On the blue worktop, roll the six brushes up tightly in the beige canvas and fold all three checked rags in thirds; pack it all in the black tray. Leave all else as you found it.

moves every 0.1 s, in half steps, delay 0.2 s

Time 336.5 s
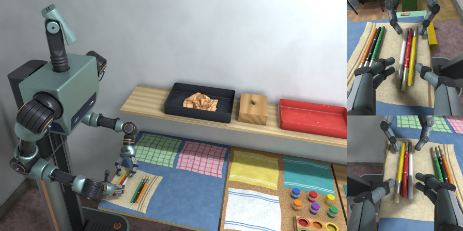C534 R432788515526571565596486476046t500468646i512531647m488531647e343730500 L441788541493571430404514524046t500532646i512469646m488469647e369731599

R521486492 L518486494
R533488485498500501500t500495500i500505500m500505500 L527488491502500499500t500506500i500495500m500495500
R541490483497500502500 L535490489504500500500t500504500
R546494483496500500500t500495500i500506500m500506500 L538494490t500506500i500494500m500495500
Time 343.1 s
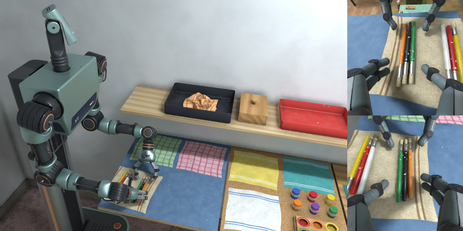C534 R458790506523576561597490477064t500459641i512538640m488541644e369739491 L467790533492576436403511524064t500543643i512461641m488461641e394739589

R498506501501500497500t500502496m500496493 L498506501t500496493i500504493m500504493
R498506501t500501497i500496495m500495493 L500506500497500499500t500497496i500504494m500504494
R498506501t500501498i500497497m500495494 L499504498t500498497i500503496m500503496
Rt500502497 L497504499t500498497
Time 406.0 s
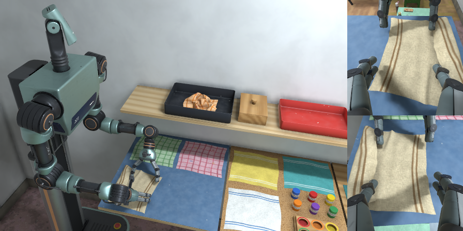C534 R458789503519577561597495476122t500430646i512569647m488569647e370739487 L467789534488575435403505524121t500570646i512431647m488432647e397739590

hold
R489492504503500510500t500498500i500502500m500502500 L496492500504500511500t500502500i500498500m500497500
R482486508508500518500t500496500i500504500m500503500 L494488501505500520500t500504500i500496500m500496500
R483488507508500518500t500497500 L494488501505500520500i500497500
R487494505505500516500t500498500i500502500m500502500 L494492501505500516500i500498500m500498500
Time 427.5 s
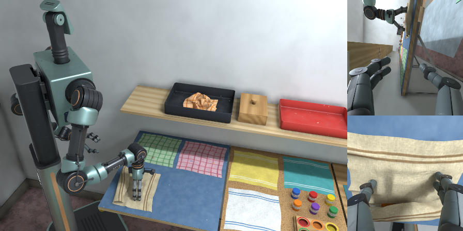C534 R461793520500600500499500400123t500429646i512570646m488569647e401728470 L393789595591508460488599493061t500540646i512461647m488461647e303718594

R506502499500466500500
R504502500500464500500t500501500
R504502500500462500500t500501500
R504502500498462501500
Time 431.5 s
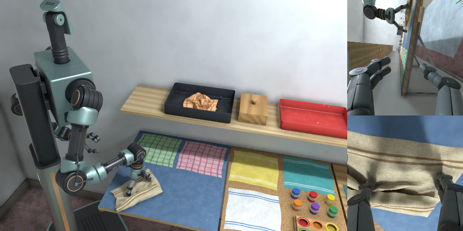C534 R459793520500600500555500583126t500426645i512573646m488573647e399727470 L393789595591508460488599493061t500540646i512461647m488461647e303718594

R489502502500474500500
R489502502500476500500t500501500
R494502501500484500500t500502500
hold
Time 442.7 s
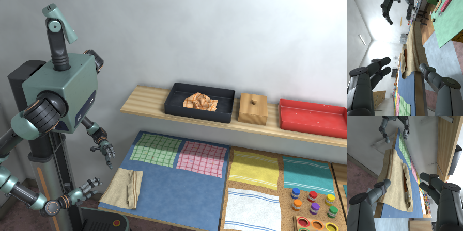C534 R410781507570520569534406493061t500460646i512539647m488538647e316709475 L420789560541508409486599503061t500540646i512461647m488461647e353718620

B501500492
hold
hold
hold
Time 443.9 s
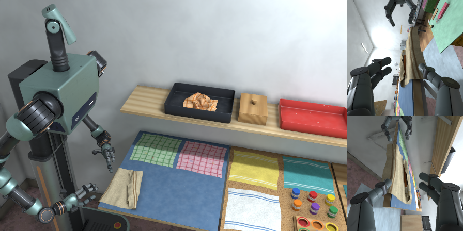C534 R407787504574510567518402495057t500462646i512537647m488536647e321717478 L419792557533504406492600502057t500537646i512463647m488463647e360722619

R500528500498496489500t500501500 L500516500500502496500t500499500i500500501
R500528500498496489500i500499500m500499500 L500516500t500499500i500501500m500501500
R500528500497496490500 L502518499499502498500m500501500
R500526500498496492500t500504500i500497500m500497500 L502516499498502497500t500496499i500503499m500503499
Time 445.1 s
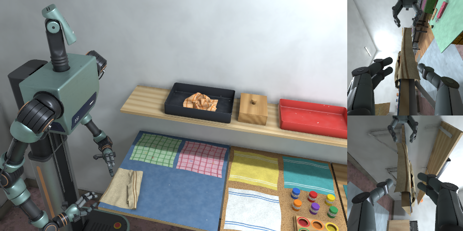C534 R406799504571502570503400499052t500465646i512534647m488534647e333727477 L419799557531502405497600501052t500535645i512466647m488466646e367727616

R527506503500496500500 L525516495500506500500
R528506500500496500500 L528512493
R529502497 L530506492
R525496495 L527500494
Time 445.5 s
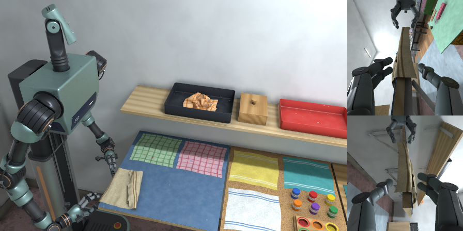C534 R411801505570501572503400499052t500465646i512534647m488534647e338730477 L423803556528501404497600501052t500535645i512466647m488466646e373731615

R520490495 L520492495
R514488496 L514486496
R508486498 L506480499
R502482499t500501500 L500478500
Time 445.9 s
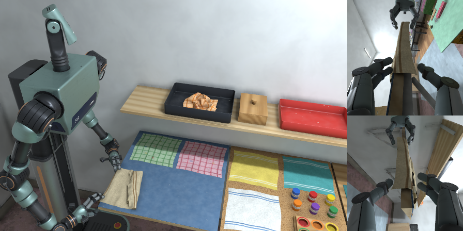C534 R416800504569501572503400499052t500465646i512534647m488534647e339730477 L428802555528502404497600501052t500535645i512466647m488466646e374731615

R494484501t500504499i500497499m500497499 L494482501t500496500i500503500m500503500
R489490502t500504500i500497500m500497500 L490486503t500497500
R488496503t500503500i500498500m500498500 L486488504m500502500
R488496503t500506499i500495500m500495500 L484490505t500494499i500506499m500505499
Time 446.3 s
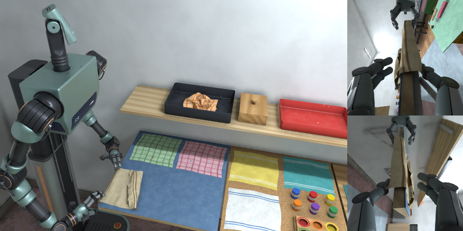C534 R415797504569501572503400499049t500467645i512533646m488533646e336728477 L428798555528502404497600501049t500533645i512467647m488467646e370729616

R489494504t500511498i500492499m500492499 L484490505t500499500i500501500m500501500
R490494503t500510498i500492499m500492499 L486490504t500496500i500503500m500503500
R494492501t500501501i500498501m500498501 L488490503i500503501m500502501
R496492500t500499501i500500501m500500501 L489490502t500496500i500505500m500504500
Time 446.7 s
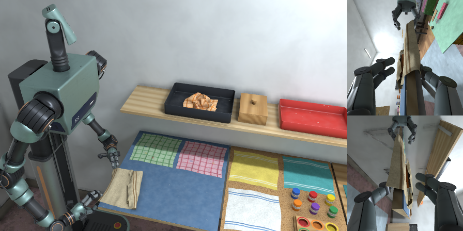C534 R413796504569501572503400499035t500475644i512527646m488527646e333727477 L425796556528502404497600501042t500530645i512471646m488470646e367727618

R497492499t500503500i500497500m500497500 L494490501t500496500i500505500m500504500
R500492500t500501500i500499500m500499500 L498492501t500496500i500505500m500505500
Rt500505499i500495499m500495499 L500494500m500505500
R500498500t500499501i500498500m500498500 Lt500498500i500503500m500502500
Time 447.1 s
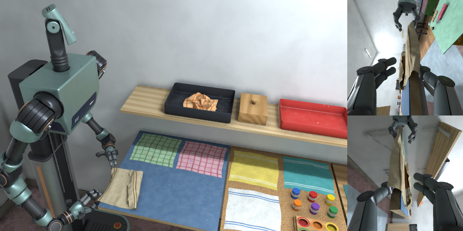C534 R412794504569501572503400499030t500478645i512524646m488524646e332726477 L423794556528502404497600501034t500526645i512475647m488474646e365725619

Rt500503499i500497499m500497499 L500500500500502500500t500493499i500506499m500505499
Rt500498501i500500501m500500501 Lt500499500i500502499m500501500
Li500499500
Lt500503501
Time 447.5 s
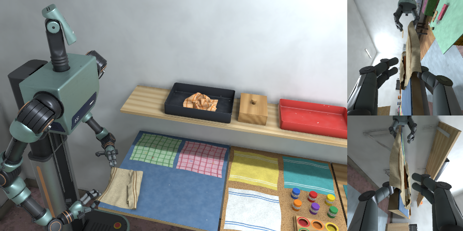C534 R412794505569501572503400499025t500479645i512522646m488522646e332726477 L422794556528502404497600501024t500521645i512480646m488478646e365725619

hold
Rt500499500 L502498499
L503498501
hold
hold
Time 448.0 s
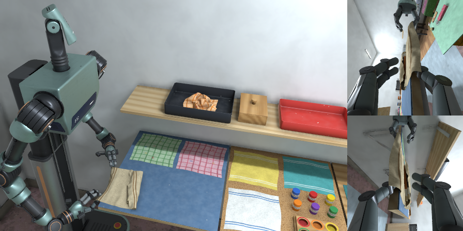C534 R412794505569501572503400499028t500477645i512522647m488522647e332726477 L423793556527502404497600501028t500523646i512478647m488478646e365725619

hold
R500502500t500501499i500498499m500498499 L502502499t500499500i500501500
R500504500t500506498i500494498m500494498 L502504499t500495498i500503499m500503499
R502504499t500504501i500494500m500494500 L502504499t500496500i500503500m500503500
R502504499t500507501 L500504500t500496500i500505500m500508500
R500504500t500502501i500497501m500497501 L500504500t500497501m500505501
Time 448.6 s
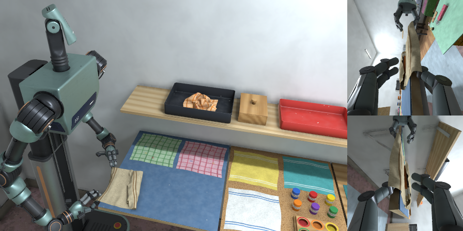C534 R412794505569501572503400499022t500480644i512519646m488519646e332726477 L423794556527502404497600501024t500521645i512480646m488479646e366726619

R500504500t500505500i500495500m500495500 L502504499t500496500i500504500
R500504500t500505500i500494500m500494500 L502504499t500495500i500505500m500505500
Rt500505500i500494500m500494500 Lt500495500m500505500
Rt500503499i500497499m500497499 Lt500496500i500505500m500505500
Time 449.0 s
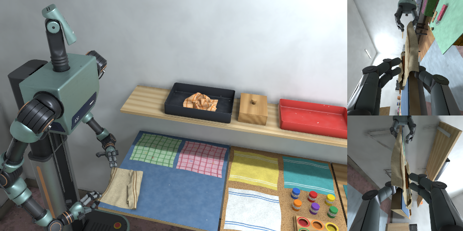C534 R412795504569501572503400499013t500485646i512514647m488514647e333727477 L423795556528502404497600501015t500516645i512484646m488485647e366726618

Rt500507497i500494498m500494498 Lt500498499i500501499m500502499
R500500500t500505500i500495500m500495500 L500500500t500493497i500505498m500505498
R500502500t500503501 L500502500t500496500i500504500m500505500
Rt500502502i500497501m500497501 Li500503501m500503501
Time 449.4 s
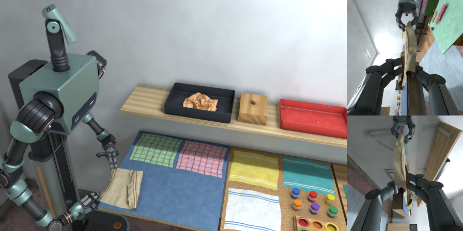C534 R412795504569501572503400499000t500491644i512508646m488509646e333727477 L423795556528502404497600501006t500512645i512488646m488490646e367726618

Rt500504501i500495500m500495500 Lt500499502i500502501m500503501
Rt500505500i500494500m500494500 Lt500497501i500504500m500505500
Ri500496499m500496499 Lt500496500i500505500m500505500
Rt500509496i500492497m500492497 Lt500495500m500505500
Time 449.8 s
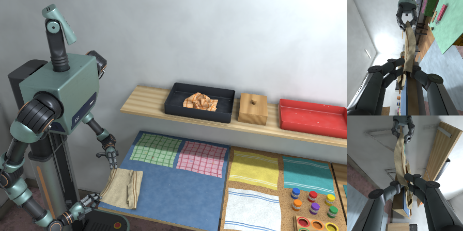C534 R412796504569501572503400499000t500493647i512506648m488506648e333727477 L423796556528502404497600501000t500508645i512492646m488494647e367726618

Rt500516492i500487494m500487494 Lt500494499i500505500
Rt500520489i500484492m500484492 Lt500498499i500504500m500503499
Lt500491496i500507497m500509496
Lt500485492i500512494m500514493
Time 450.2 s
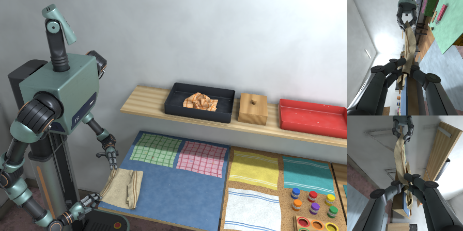C534 R412796504569501572503400499000t500494646i512505648m488504648e333727477 L423796556528502404497600501000t500506647i512494648m488495648e367726618

Lt500481490i500514493m500516492
Rm500486493
hold
hold
R503498501499500503500 L502498499501500502500
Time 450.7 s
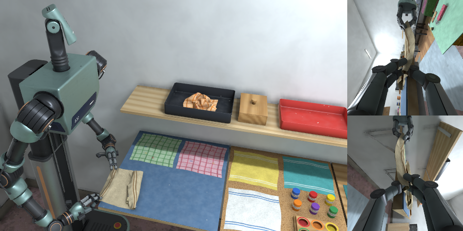C534 R412796504569501572503400499000t500495646i512504647m488504647e333727477 L423796556528502404497600501000t500505646i512497647m488497647e367726618

R503492501502498508500 L503494501502498508500
R502482499504498514500 L503488501504498514500
R504476500503498517500 L504482500503498517500
R507474500504498519500 L504480500504498519500
R509472499505498520500 L506480499505496520500
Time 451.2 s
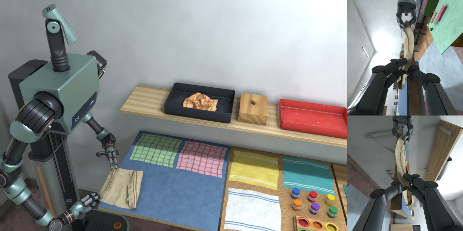C534 R412793504568505573510401498000t500495646i512504647m488504647e329724476 L423794556528506404490599503000t500505646i512497647m488497647e364724620

R509470499506498522500 L507478500506496522500
R511466498507498524500t500517491 L509474499505496525500
R513464499506498527500 L511472498505496525500
R515464498506496527500 L511472498504496528500
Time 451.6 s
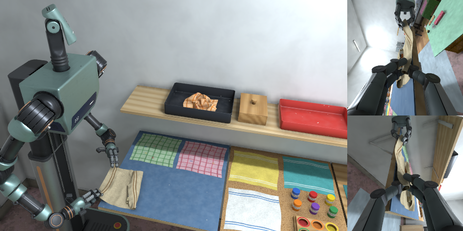C534 R414787505565513575526404494000t500496646i512504647m488504647e324720474 L424790556529514405474596506000t500505646i512497647m488497647e359719623

R518464499506496527500 L512474500504496528500
R518466499506496527500 L513474499504498528500
R521466500505498529500 L518474499504498528500
R525466499505496529500 L518476499504498528500
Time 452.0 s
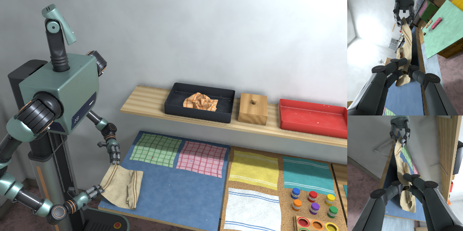C534 R417780504560523577545411492000t500496646i512504647m488504647e321717470 L427784556528523407455589509000t500505646i512497647m488497647e356715627

R527466498507496528500 L521476500504498530500
R529470497507496528500 L522476499504498530500
R530472499508496530500 L522478499503498529500
R531474498507496528500 L522480499503498529500
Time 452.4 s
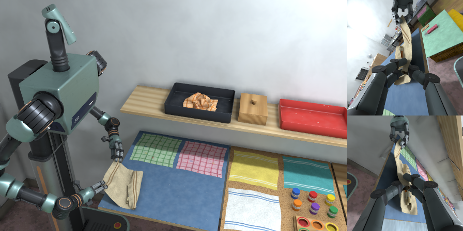C534 R422773504551532580563423490000t500496645i512504647m488504647e323717465 L431779556523532408436576511000t500505646i512497647m488497647e358713632

R534474499505494529500 L525482499502498531500
R536476498506494531500 L527482498502498531500
R537478500508496530500 L527484498501498530500
R537480500507496528500 L528486500501498530500
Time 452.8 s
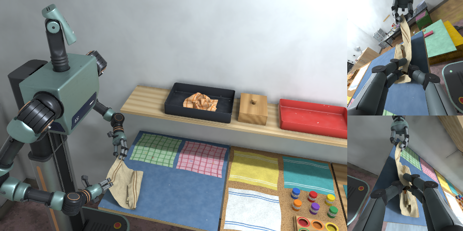C534 R428767504540538583579440490000t500497645i512503647m488504647e331723462 L436775556516538409421560511000t500505646i512496647m488497647e363715636

R538482499507496528500 L528486500501498530500
R537486500506496527500 L527490498502498527500
R537488500505496525500 L527492498501498525500
R536492498504498523500 L525494499500500523500
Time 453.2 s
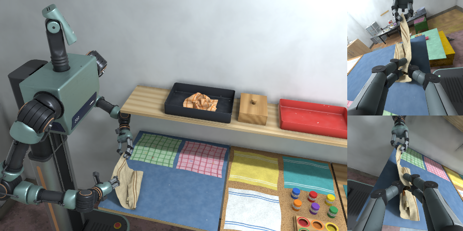C534 R436764504529541586590458489000t500497645i512503647m488504647e343730463 L441772556508542410410542511000t500504646i512496647m488498647e370718638

R536492498504498523500 L525494499500500523500
R534494499504498523500 L527494498501498522500
R532496500502498520500 L523496500502498520500
R521496500502500511500 L513498499501500513500
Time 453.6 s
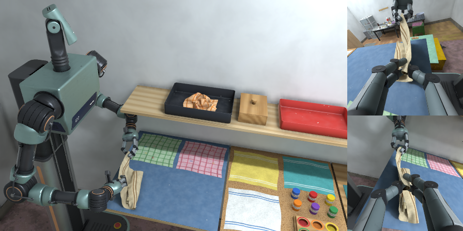C534 R444762503520543588596475490000t500497645i512503647m488503647e356735465 L447771556501543410404525510000t500504645i512496647m488498647e378722638

hold
R497498499500500500500
hold
hold
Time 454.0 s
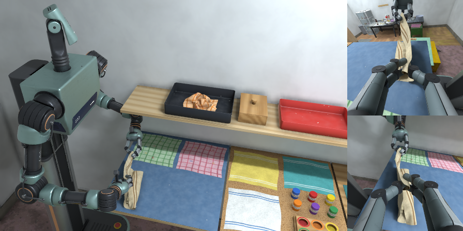C534 R448762503517543589598483490000t500497645i512503647m488503647e360737466 L450771555498543410402517510000t500504645i512496647m488498647e380724637

hold
R498500501
R496500500
hold
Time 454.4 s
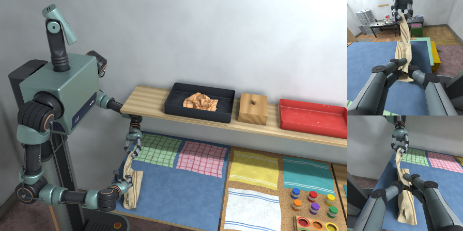C534 R448762503517543589598482490000t500497645i512503647m488503647e360737466 L450771555498543410402517510000t500504645i512496647m488498647e380724637

hold
hold
hold
R506498499499500505500 L504496500502500503500
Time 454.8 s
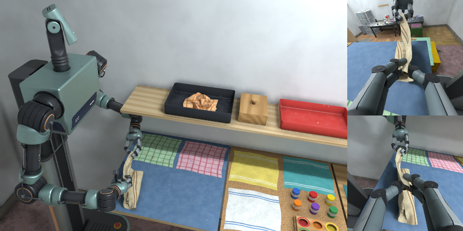C534 R447762503517543589598482490000t500497645i512503647m488503647e360737466 L449771555498543410402517510000t500504645i512496647m488498647e380724637

R513496499499500510500 L509494499502500508500
R519498501500500512500 L513494499504500511500
R521498500500500512500 L516496500504498511500
R524500498498500513500 L518496499503498512500
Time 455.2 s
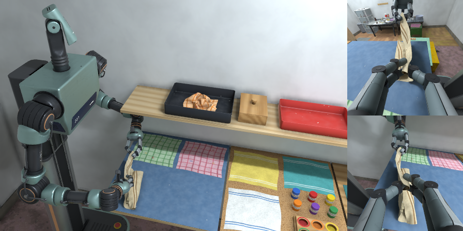C534 R450762503514544588599488490000t500497645i512503647m488503647e364738467 L451770555496545411401512511000t500504645i512496647m488498647e382725637

R527502498499500514500 L519500501504500514500
R531504501499502514500 L521502500504500514500
R531506501496502514500 L522504499505500513500
R531508498496500514500 L522506499505500513500
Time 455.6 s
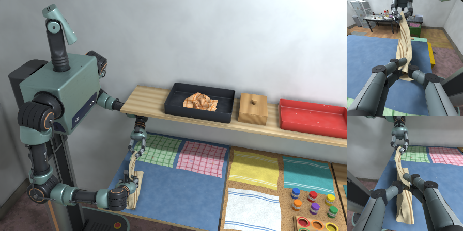C534 R456762503510546588599498490000t500497645i512503647m488503647e373739469 L456770555492547412401502510000t500504645i512496647m488498647e388727635

R531510498496500514500 L522506499505500513500
R530512499498500513500 L522508499505500513500
R530516499498500513500 L522510499504500511500
R530518499495500512500 L521512500505500509500
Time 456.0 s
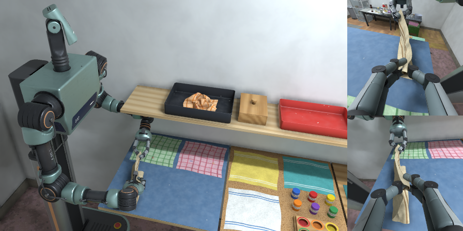C534 R463765503505549587599508490000t500497645i512504647m488503647e383739471 L461772555487549414401491510000t500504645i512496647m488498647e394731631

R528520500496500509500 L519514501506500510500
R525522499496498509500 L518516499506500510500
R522524499494498510500 L517516497507502508500
R521524500494500510500 L515516498507502508500
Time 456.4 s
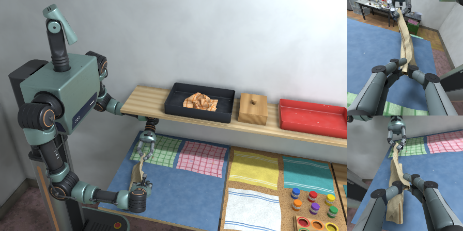C534 R469770503500551586598517490000t500497645i512504647m488503647e392738472 L466776555483551416402483510000t500504645i512496647m488498647e400734626

R521526500494500510500 L513518499508500509500
R518528499494500510500 L512518500508500509500
R516528500494498510500 L510520501508502509500
R513528499494498510500 L509520499507502508500
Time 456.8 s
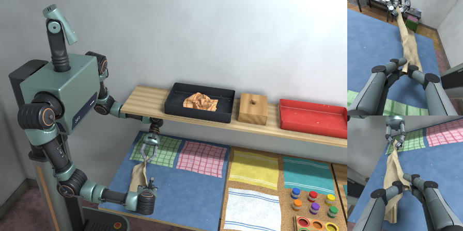C534 R474776503495554584597524490000t500497645i512504647m488503647e400736473 L469780555479554419403476510000t500504645i512496647m488498647e405735622

R509528499495500507500 L508518498507502508500
R507526500495500507500 L506518499507502508500
R507524500495498507500 L503516498506502506500
R504524500495498507500 L502516499506502506500
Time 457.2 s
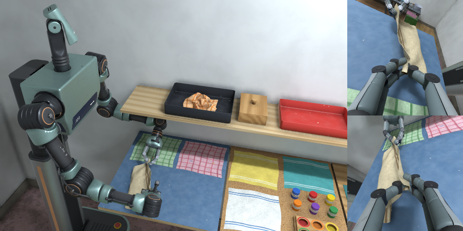C534 R477783503490556582595531490000t500497645i512504647m488503647e406734473 L471785555474556422405469510000t500504645i512496647m488498647e410737618

R502522499496500505500 L500514500505500504500
R500512500 L500508500504500502500
R498502501498500501500
hold
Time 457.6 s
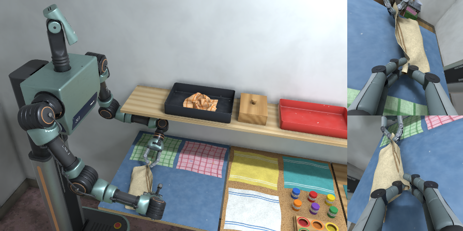C534 R478787503487558581594534490000t500497645i512503647m488503647e410732473 L471788555471558424407466509000t500504645i512496647m488498647e412737615

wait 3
R497498499 L497498499
R496496498 L496498500
hold
R497498499
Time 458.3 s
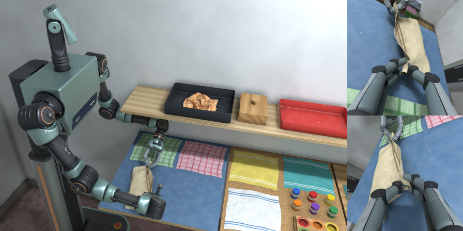C534 R477787503487558580593534490000t500497645i512503647m488503647e410732473 L471788555471558424407466509000t500504645i512496647m488498647e412737615

hold
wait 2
R496504500501500497500 L496502500499500498500
R491508501 L491506501
R491510501500500496500 L491506501500500496500
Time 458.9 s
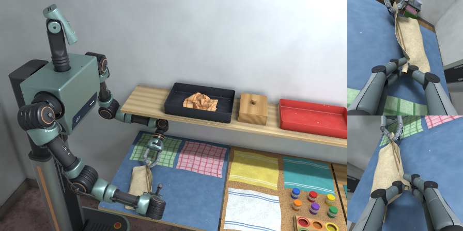C534 R477787503487558580593534490000t500497645i512503647m488503647e410732473 L471788555471558424406466509000t500504645i512496647m488498647e411737615

R496506500499500494500 L493504500500500493500
R497504499499500494500t500510495i500491495m500491495 L497504499500500493500t500489494i500509495m500509495
R499504498500500493500t500502499i500497498m500498498 L502502499499500494500t500497498i500503498m500501498
R503502498499500491500t500490500i500508499m500508499 L504502500498500492500t500509500i500493499m500490500
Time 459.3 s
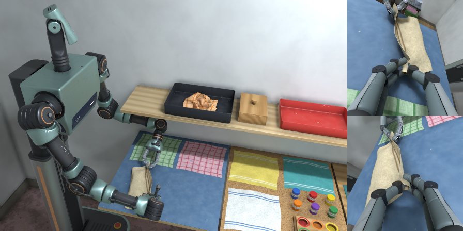C534 R476789503489559580595531490000t500497645i512503647m488503647e408733474 L470789555473559424405469510000t500504645i512496647m488498647e409737616

R506502499499500491500t500494501i500503500m500503500 L506502499499500491500t500505501i500497500m500495500
R507500500499500491500t500485501i500512499m500512500 L507502500499500491500t500514501i500489499m500486500
R507500500498500489500t500494501i500506500m500505500 L509502499498500489500t500506500i500495500m500494500
R510502501497500488500t500491500i500510500m500509500 L509502499499500487500t500509500i500491500m500491500
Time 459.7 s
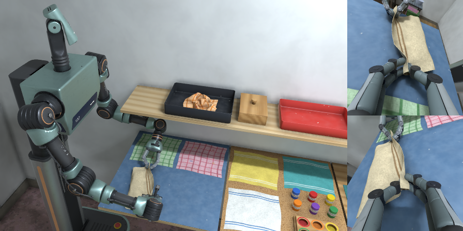C534 R477791502493560580596525490000t500491645i512508647m488508646e407733473 L471790555477560423404475510000t500509645i512492647m488492647e409737616

R512502500498500485500t500497500i500504500m500504500 L511500498501500486500t500503500i500496500m500497500
R515502498497500483500t500494500i500506500m500507500 L515502498500500484500t500506500i500493500m500492500
R517502497497500483500 L518502499499500482500t500503500i500496500m500492501
R518500499496500486500t500494500i500506500m500511501 L518502499500500484500t500506500i500494500m500488501
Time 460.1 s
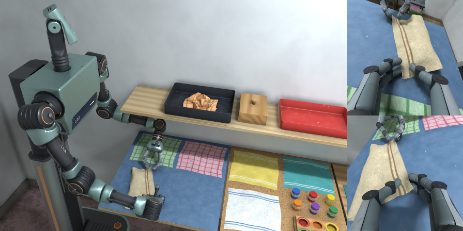C534 R480791502499561579598515490016t500482646i512517646m488515646e406734474 L474791554483561423402485510016t500518646i512484646m488485646e409737616

R521500500496500486500t500497500i500504500 L518500499501500486500t500504500m500489501
R521500500497500488500t500495500i500505500m500513501 L521500500502500487500t500506500i500494500m500486501
R520498498497500490500i500504500m500511501 L521498500501500490500t500504500m500488501
R520498498497500490500t500494500i500505500m500513501 L520498498501500490500t500505500i500495500m500488501
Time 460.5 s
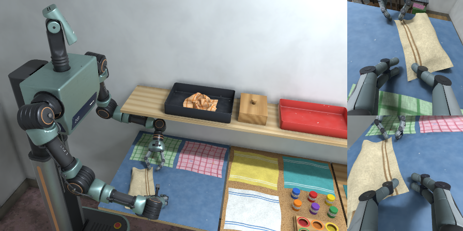C534 R485791502506563578599503490028t500477646i512522646m488522646e407734474 L479791554490563423401497511029t500523646i512478646m488477646e409737616

R519496501498500492500i500504500 L520496498499500491500t500505500i500495500m500490500
R517496502499500494500t500495500i500505500m500502500 L520496498500500493500t500505500i500495500m500493500
R516496500499500494500m500497500 L518496499501498495500t500503500m500502500
R511496498 Lm500506500
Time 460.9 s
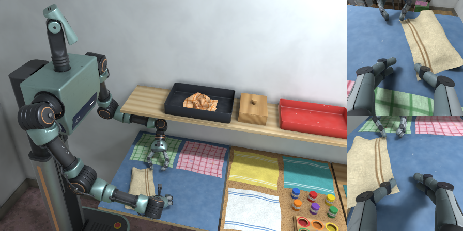C534 R489791502509564576599497490042t500471646i512527647m488534647e409733474 L483791554494564423401503511044t500529646i512472646m488464647e411737615

R503496501499500498500
R498498501 Lm500504500
hold
R497498499
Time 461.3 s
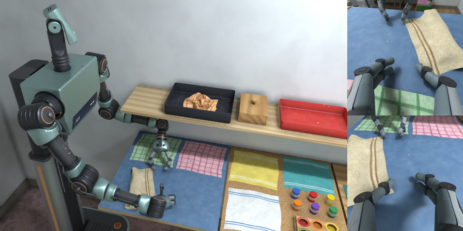C534 R492791502511564576599495490045t500469646i512530647m488531647e410732475 L485791554496564424401505510045t500531646i512470647m488468647e412737615

hold
R497492499t500497500i500503500m500502500 L499492498t500503500i500498500m500498500
R497480499 L496478498
R496470500501498502500t500496500i500505500m500504500 L494470497t500504500i500496500m500496500
